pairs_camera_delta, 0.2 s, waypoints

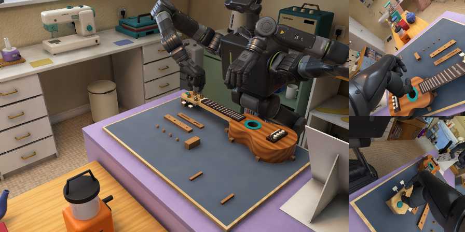R 91 -118 1354, 1 86 51, 89 23 -40, 10, tips 14 30 124, 15 65 125, 7 44 66, -10 42 58, -22 40 53. L 219 -98 1113, 0 86 51, 77 -33 55, 10, tips 17 -29 106, 17 -65 108, 6 -43 74, -10 -40 66, -21 -39 59. Base. Camera 686, -1 -86 -51

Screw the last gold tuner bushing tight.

R: position x=+0 y=+0 z=+0 rotation rx=-0.3 ry=-26.7 rz=-15.7 grip=+1 thumb thumb_x=+0 thumb_y=-1 thumb_z=+0 index index_x=+0 index_y=+1 index_z=+0 middle middle_x=+0 middle_y=-1 middle_z=+7 ring ring_x=+0 ring_y=-1 ring_z=+6 little little_x=+1 little_y=-2 little_z=+4 | L: position x=+1 y=+0 z=+0 rotation rx=+0.0 ry=+0.7 rz=+0.3 grip=+1 thumb thumb_x=+0 thumb_y=+0 thumb_z=+0 index index_x=+0 index_y=+0 index_z=+0 middle middle_x=+0 middle_y=+0 middle_z=+0 ring ring_x=+0 ring_y=+0 ring_z=+0 little little_x=+0 little_y=+0 little_z=+0 | base forward=+0 left=+0 turn_left=+0.0
